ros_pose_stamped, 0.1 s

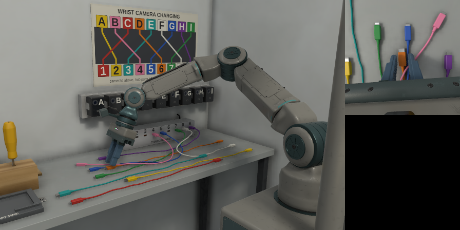R 561 336 27, 1 41 -91, 100 0 1, 21. Camera -347 766 401, 78 -59 -21, -60 -80 2
pose: {position: {x: 0.5609, y: 0.3355, z: 0.0271}, orientation: {x: -0.690, y: -0.692, z: -0.151, w: 0.146}}
gripper: {position: 0.0207}

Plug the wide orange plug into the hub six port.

pose: {position: {x: 0.5606, y: 0.3354, z: 0.0210}, orientation: {x: -0.690, y: -0.693, z: -0.151, w: 0.146}}
